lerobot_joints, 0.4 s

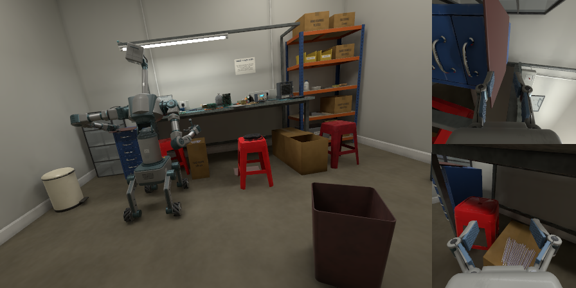R joints -6 1 36 136 -82 57 -81, 410 -289 588, 86 50 -8, 50 -85 18, 96. L joints 118 109 -113 125 -36 -24 28, 543 516 673, 98 7 -19, 19 2 98, 39. Torso joints 27. Base. Camera -1485 -600 893, 97 2 -26, -1 -99 -12
{"right_j1.pos": -6.4, "right_j2.pos": 1.4, "right_j3.pos": 36.5, "right_j4.pos": 135.7, "right_j5.pos": -81.9, "right_j6.pos": 56.7, "right_j7.pos": -80.6, "right_grip.pos": 100, "left_j1.pos": 118.2, "left_j2.pos": 108.8, "left_j3.pos": -112.7, "left_j4.pos": 125.0, "left_j5.pos": -35.7, "left_j6.pos": -24.0, "left_j7.pos": 27.7, "left_grip.pos": 40, "t1.pos": 27.3, "forward.pos": 0.0, "left.pos": 0.0, "turn_left.pos": 0.0}

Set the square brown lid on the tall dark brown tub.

{"right_j1.pos": -6.5, "right_j2.pos": 1.5, "right_j3.pos": 36.3, "right_j4.pos": 135.5, "right_j5.pos": -81.9, "right_j6.pos": 56.6, "right_j7.pos": -80.8, "right_grip.pos": 100, "left_j1.pos": 125.7, "left_j2.pos": 106.1, "left_j3.pos": -127.2, "left_j4.pos": 120.9, "left_j5.pos": -58.3, "left_j6.pos": -31.3, "left_j7.pos": 45.9, "left_grip.pos": 40, "t1.pos": 28.1, "forward.pos": -0.2, "left.pos": 0.0, "turn_left.pos": 0.0}
